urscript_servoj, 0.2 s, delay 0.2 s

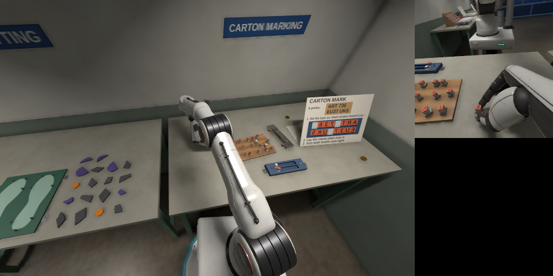R joints -19 63 53 -72 145 162, 604 75 40, -1 -63 -78, -99 9 -6, 0, tips 21 50 176, 23 80 178, 9 64 89, -14 60 80, -31 59 72. Torso joints 463. Base. Camera 22 154 729, 67 -3 -74, -5 -100 0
servoj([-0.3383, 1.0945, 0.9170, -1.2506, 2.5347, 2.8197])
rq_move(254)
set_thumb([0.021, 0.050, 0.176])
set_index([0.023, 0.080, 0.178])
set_middle([0.009, 0.064, 0.089])
set_ring([-0.014, 0.060, 0.080])
set_little([-0.031, 0.059, 0.072])
set_torso([0.463])
set_base([0.000, 0.000, 0.0000])

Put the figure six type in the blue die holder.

servoj([-0.3381, 1.0898, 0.9259, -1.2475, 2.5294, 2.8263])
rq_move(255)
set_thumb([0.022, 0.059, 0.174])
set_index([0.024, 0.072, 0.175])
set_little([-0.030, 0.059, 0.073])
set_base([0.000, 0.000, 0.0001])
